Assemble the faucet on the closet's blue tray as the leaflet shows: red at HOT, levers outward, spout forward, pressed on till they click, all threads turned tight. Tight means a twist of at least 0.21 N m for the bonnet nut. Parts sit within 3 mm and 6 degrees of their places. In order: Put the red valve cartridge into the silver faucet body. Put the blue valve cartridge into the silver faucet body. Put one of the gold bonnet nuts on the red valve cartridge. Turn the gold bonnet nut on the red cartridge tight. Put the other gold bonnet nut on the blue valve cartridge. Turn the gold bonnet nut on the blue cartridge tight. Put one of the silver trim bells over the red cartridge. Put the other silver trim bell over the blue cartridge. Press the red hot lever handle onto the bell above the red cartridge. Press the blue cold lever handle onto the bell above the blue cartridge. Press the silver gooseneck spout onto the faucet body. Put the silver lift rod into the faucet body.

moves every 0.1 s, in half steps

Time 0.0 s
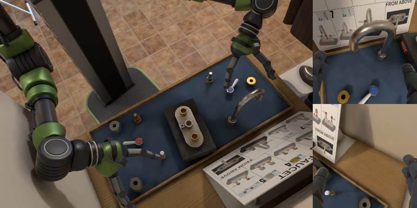C564 R474670274564565459456487411126t500425646i512574647m488574647e390646357 L557690357514570430401504484126t500575645i512426647m488426647e491645441

R499498502t500501500i500499500m500499500 L499498502t500499500i500501500m500501500
R496500515t500509500i500491500m500491500 L499498514500496500500t500491500i500509500m500509500
R490500535501502498500t500512500i500488500m500488500 L501496534498490499500t500488500i500512500m500512500
R483502560502502497500t500511500i500489500m500489500 L502494555497482498500t500489500i500511500m500511500
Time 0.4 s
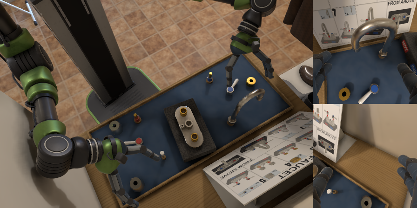C564 R473671276564565459455488411112t500435646i512563647m488563647e389646358 L557690359516570430402504481112t500565646i512436647m488436647e490646442

R479502578505502497500t500510499i500490499m500490499 L503490571497476498500t500489500i500511500m500511500
R477502591505502497500t500511500i500489500m500489500 L501488582496470499500t500489500i500511500m500511500
R476504598505504497500t500511500i500489500m500489500 L499484588496464499500t500489500i500511500m500511500
R475506603507504495500i500496500m500496500 L497482592494462501500t500489500i500510500m500510500
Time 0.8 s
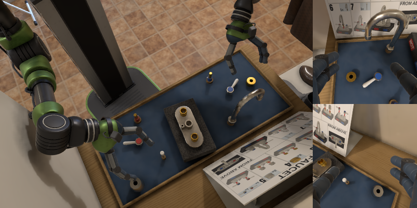C564 R469671291565565459454491412087t500448646i512551647m488551647e384650370 L558688372529568433407504465086t500552646i512449647m488449647e480650449

R474506604508504493500t500510500i500492500m500492500 L493476593496460502500t500495500i500504500m500504500
R474506604508504493500t500503500i500497500m500497500 L488472593493460502500t500482499i500514500m500514500
R474506604507504495500t500503500i500496500m500496500 L482466590493462502500t500496500i500503500m500503500
R474504601507504495500t500512499i500491500m500491500 L479464585494464501500t500483498i500514499m500514499
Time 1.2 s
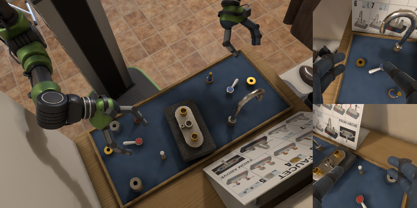C564 R466672307565564460451496413076t500453646i512547647m488547647e376652384 L557683387542566438416502445065t500540646i512458647m488458647e467652455

R476504595507504495500t500525496i500481498m500481498 L475464577494468501500t500507500i500496500m500496500
R478504582t500498500i500501500m500501500 L476466565496472499500
R481504569505502497500i500506500m500506500 L478470554496478499500i500493500m500493500
R487502549 L484478536497486498500t500504500
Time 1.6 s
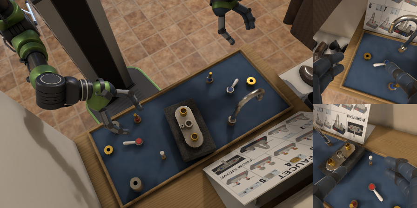C564 R462673321566564461449499414069t500457646i512543647m488543647e368652396 L553678398551565443426500433074t500546646i512455647m488455647e455652459

R491502528i500504500m500504500 L491488521498492499500
R496500512 L495494509
hold
hold
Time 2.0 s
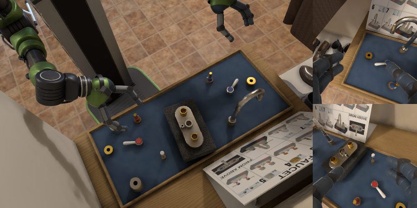C564 R462673323566564461449500414074t500454646i512545647m488545647e366651399 L553677400552564444427500431074t500546646i512455647m488455647e452652459

hold
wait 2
R496498505 L496498502
L496498502
hold
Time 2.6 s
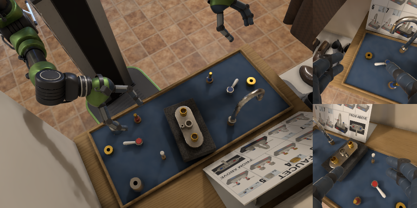C564 R462673323566564461449500414074t500454646i512545647m488545647e366651399 L553677400552564444427500431074t500546646i512455647m488455647e452652459

hold
R496504505498502499500i500499500m500499500 L498498503
R489526524495506493500t500509500i500491500m500491500
R477556548491514485500t500512500i500488500m500488500
R469590575483522474500t500511500i500488500m500488500
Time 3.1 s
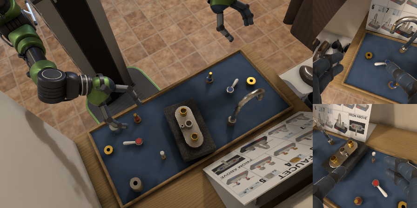C564 R461677326567561458447500415061t500460646i512538647m488538647e362650403 L553677400552564444427500432074t500546646i512455647m488455647e452652459

R462614590474530465500t500512500i500488500m500488500
R459622587473532466500t500512500i500488500m500488500
R457622578475530470500t500513500i500488500m500488500
R461608559480524480500t500507498i500494499m500494499
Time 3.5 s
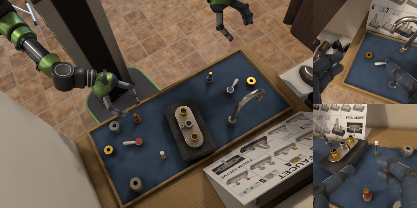C564 R456694339569542441435501424033t500475646i512524647m488524647e345644414 L552677400553564444427500431074t500546646i512455647m488455647e452652459

R468590544486518489500t500502500i500498500m500498500
R479560527t500507498i500495499m500495499
R489532514t500518494i500486496m500486496
R495512506t500501500i500499500m500499500
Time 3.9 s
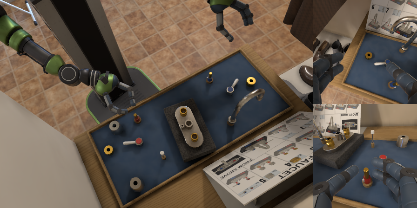C564 R452706345566535433429500430016t500484643i512517646m488517646e339643409 L552677400552564444427500432074t500546646i512455647m488455647e452652459

Rt500495502i500502501m500502501 L499498502
hold
hold
hold
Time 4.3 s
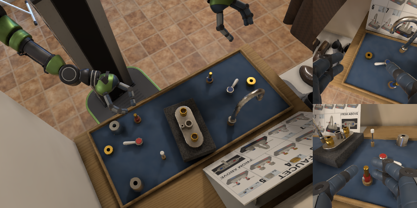C564 R452706345566534433429500430022t500480645i512519646m488519646e339643409 L552677400552564444427500432074t500546646i512455647m488455647e452652459

hold
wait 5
R506514492
R513528487
R518540481
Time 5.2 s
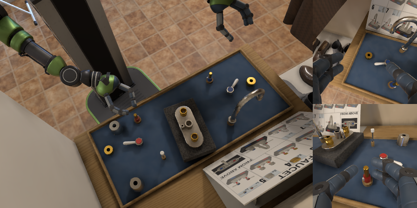C564 R453708344566534433429500430022t500480645i512519646m488519646e341644408 L552677400553564444427500431074t500546646i512455647m488455647e452652459

R516542482
R515536484
R511528489
hold
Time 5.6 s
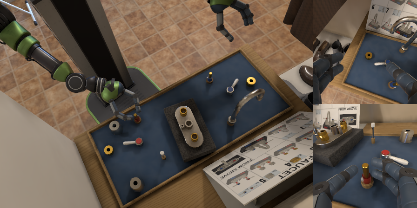C564 R456714341566534433429500430022t500480645i512519646m488519646e347646406 L553677400552564444427500431074t500546646i512455647m488455647e452652459

R502508497500502500500
hold
hold
hold
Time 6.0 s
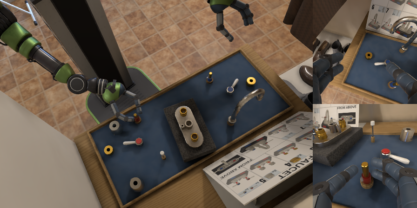C564 R456715341566534433428500430022t500480645i512519646m488519646e348647405 L552677400552564444427500431074t500546646i512455647m488455647e452652459

hold
Rt500505500i500495500m500495500
hold
Rt500505500i500495500m500495500
Rt500505500i500495500m500495500
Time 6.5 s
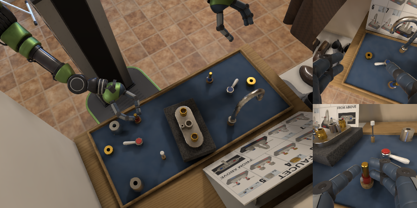C564 R456715341566534433428500430013t500485645i512514647m488514647e348647405 L553677400552564444427500432074t500546646i512455647m488455647e452652459

Rt500503499i500498499m500498499
Rt500502500i500498500m500498500
Rt500502499i500498499m500498499
R497498500t500505498i500496499m500496499
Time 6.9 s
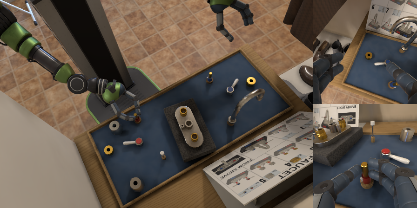C564 R456715341566534433428500430009t500487645i512513646m488513646e348647405 L552677400552564444427500431074t500546646i512455647m488455647e452652459

R497492500t500508497i500494498m500493498
R499484502
R499472502i500494498
R499464502
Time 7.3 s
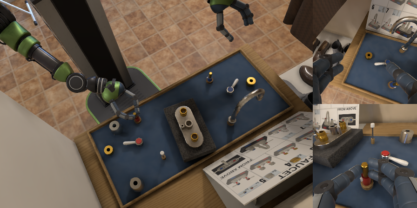C564 R456712341566534433428500430007t500488645i512512646m488512647e347646406 L553677400552564444427500431074t500546646i512455647m488455647e452652459

R500458500
R500460500
R498470499
hold
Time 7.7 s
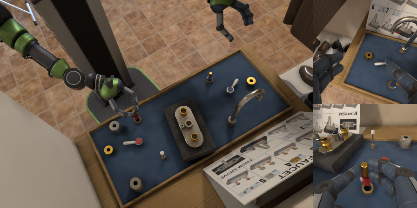C564 R456707341566534433428500430007t500488645i512512646m488512647e344645407 L552677400552564444427500432074t500546646i512455647m488455647e452652459

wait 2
R499498502
hold
R515492494500502497500
R543478481501506496500
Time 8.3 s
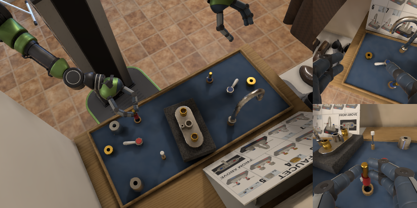C564 R456706341565534433428500430007t500488645i512512646m488512647e344645407 L552677400552564444427500431074t500546646i512455647m488455647e452652459

R581460465497514495500
R612444451489522494500
R634434443482530496500
R645430439478540498500
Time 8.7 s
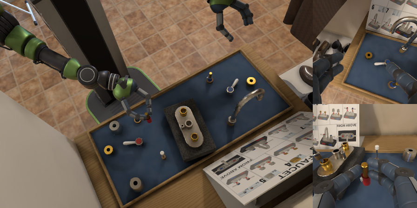C564 R472699333559529425421499438007t500488645i512512646m488512647e353649397 L552677400553564444427500431074t500546646i512455647m488455647e452652459

R651432438479550501500
R651440441481560505500
R645460446495568506500
R630482452514574501500
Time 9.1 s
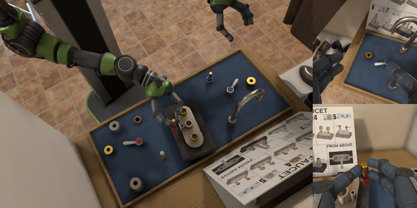C564 R496689322532521408406493465007t500488645i512512646m488512647e380652386 L553677400553564444427500431074t500546646i512455647m488455647e452652459

R604498462528568497500
R569512473532556492500
R538516484525538494500
hold
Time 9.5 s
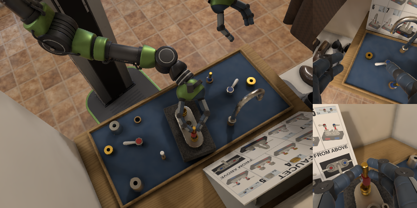C564 R510691316501534406400498498007t500488645i512512646m488512647e409645382 L553677400552565444427500431074t500546646i512455647m488455647e452652459

hold
R497500500504502498500
hold
hold
